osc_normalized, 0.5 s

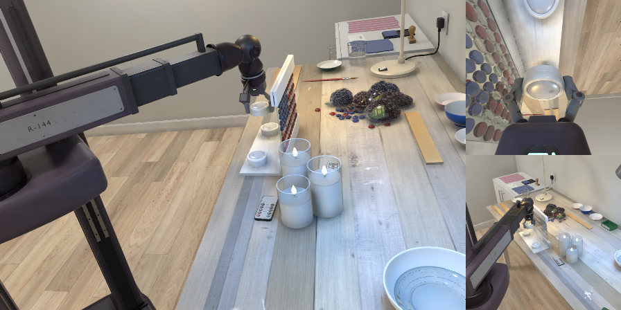R 59 699 132, -10 12 -99, -77 -64 0, 59. Camera 968 100 600, -77 41 -48, 54 82 -17

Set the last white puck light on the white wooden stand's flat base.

[-0.001, 0.001, -0.308, 0.000, 0.000, 0.000, -0.43]
